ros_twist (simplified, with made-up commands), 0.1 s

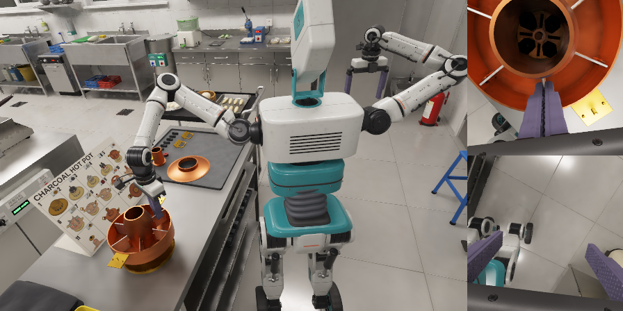R 300 -309 329, 0 0 -100, 0 -100 0, 128. L -107 564 128, 0 0 -100, 72 69 0, 2. Base. Camera -831 253 859, 82 2 -57, -4 -100 -8

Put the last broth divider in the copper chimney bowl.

right_twist: {linear: {x: 0.000, y: 0.000, z: 0.000}, angular: {x: 0.00, y: 0.00, z: 0.00}}
right_gripper: {position: 0.128}
left_twist: {linear: {x: 0.001, y: 0.000, z: -0.023}, angular: {x: 0.00, y: 0.00, z: 0.00}}
left_gripper: {position: 0.000}
cmd_vel: {linear: {x: 0.000, y: 0.000}, angular: {z: 0.00}}
